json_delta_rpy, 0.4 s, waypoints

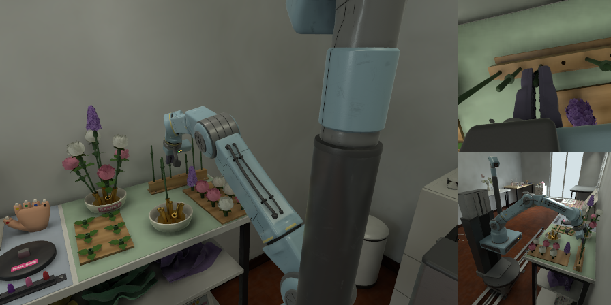R 797 -21 118, 47 0 -88, -1 -100 0, 5. Base. Camera -179 392 534, 76 -55 -35, -59 -81 0

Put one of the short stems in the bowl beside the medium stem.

{"arm": {"position": {"x": 0.0, "y": -0.1, "z": 9.0}, "grip": 0.00}, "base": {"forward": 0.0, "left": 0.2, "turn_left": 0.0}}
